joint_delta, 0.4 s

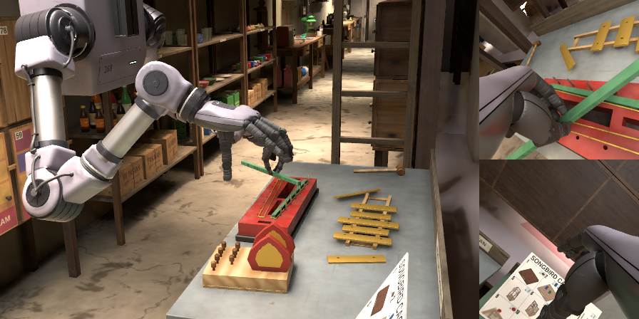R joints 11 27 132 23 -80 11, 522 -326 439, 36 1 -93, 92 14 36, 96, tips 15 -12 123, 26 105 124, 5 106 125, -16 106 122, -40 102 103. L joints -29 42 103 1 -55 73, 333 537 143, 0 0 -100, -69 -72 0, 9, tips 15 -34 124, 21 -58 125, 5 -58 126, -12 -43 55, -28 -40 51. Torso joints 638. Base. Camera 781 -1229 728, -29 91 -29, 95 30 -3

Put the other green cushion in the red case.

L467511525535591365491t502483494i499507497m500508496r500501501l500500500
